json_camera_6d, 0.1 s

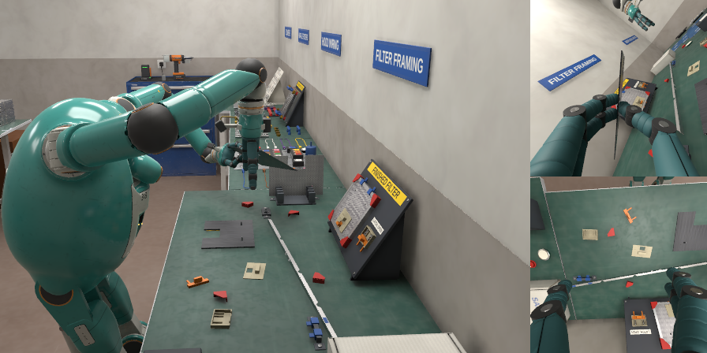R -32 -7 1195, 0 95 30, -6 -30 95, 126, tips 0 -75 146, 12 74 147, -12 74 147. L -79 -77 1780, 60 4 -80, -34 92 -21, 0, tips 0 6 145, 12 -7 147, -12 -7 146. Base. Camera 676, 0 -95 -30
{"right": {"position": [-0.032, -0.007, 1.195], "rotation": [-0.998, 0.020, -0.060, -0.064, -0.300, 0.952], "gripper": 0.126, "thumb": [0.000, -0.075, 0.146], "index": [0.012, 0.074, 0.147], "middle": [-0.012, 0.074, 0.147]}, "left": {"position": [-0.079, -0.077, 1.780], "rotation": [-0.724, -0.399, -0.563, -0.343, 0.916, -0.208], "gripper": 0.000, "thumb": [0.000, 0.006, 0.145], "index": [0.012, -0.007, 0.147], "middle": [-0.012, -0.007, 0.146]}, "base": [0.000, 0.000, 0.000]}

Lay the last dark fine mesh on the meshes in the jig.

{"right": {"position": [-0.032, -0.008, 1.195], "rotation": [-0.998, 0.021, -0.061, -0.064, -0.300, 0.952], "gripper": 0.126, "thumb": [0.000, -0.075, 0.146], "index": [0.012, 0.074, 0.147], "middle": [-0.012, 0.074, 0.147]}, "left": {"position": [-0.096, -0.033, 1.758], "rotation": [-0.847, -0.258, -0.465, -0.299, 0.954, 0.015], "gripper": 0.000, "thumb": [0.000, -0.008, 0.137], "index": [0.012, 0.006, 0.141], "middle": [-0.012, 0.004, 0.141]}, "base": [0.000, 0.000, 0.000]}
